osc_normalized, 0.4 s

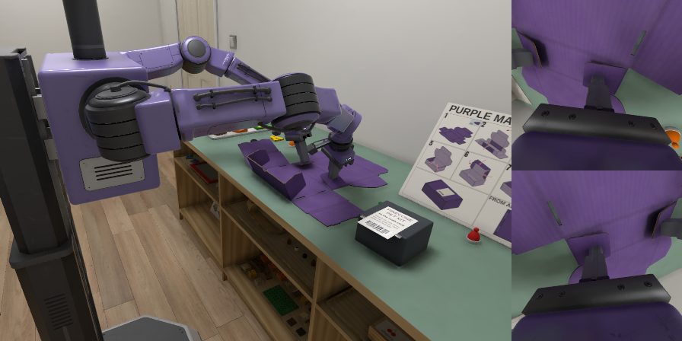R 681 -79 833, 21 30 -93, 0 95 31, 0. L 680 71 833, 21 -30 -93, 0 95 -31, 0. Base. Camera 9 -788 1274, 44 80 -42, 88 -48 1

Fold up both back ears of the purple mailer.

[-0.015, -0.235, 0.134, 0.000, 0.000, 0.000, 1.00, 0.018, 0.236, 0.122, 0.014, -0.014, 0.001, 1.00, 0.000, 0.000, 0.000]
